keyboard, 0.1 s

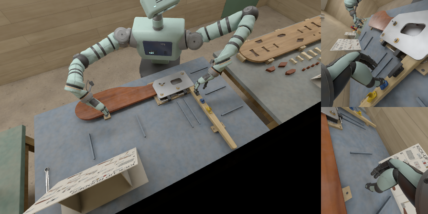R -335 725 410, 0 100 0, 83 0 -55, 26, tips 13 21 105, 17 59 106, 3 59 106. L 227 730 567, 2 99 -12, 91 3 40, 36, tips 13 -15 104, 18 -64 105, 4 -64 105. Base. Camera 845, -2 85 52, 100 3 0

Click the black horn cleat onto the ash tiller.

R> a11 r7 w16 e3 z26 thumb 0 -1 0 middle 0 2 0 L> d9 r10 s18 i1 q4 z16
